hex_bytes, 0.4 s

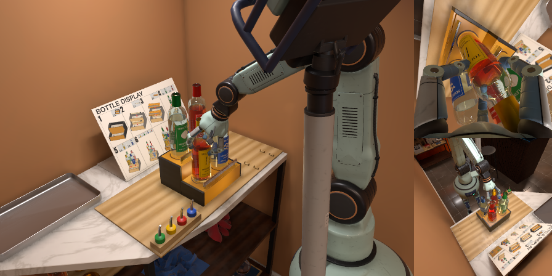R -19 600 968, -35 90 27, -69 -44 58, 58, tips 0 -34 145, 36 20 146, -31 17 146. Base. Camera 806, 0 51 86, 100 1 0

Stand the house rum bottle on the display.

7FF7FC80D8087FB7FE8AE8006D0854A3B8F09025B98D8922800800800
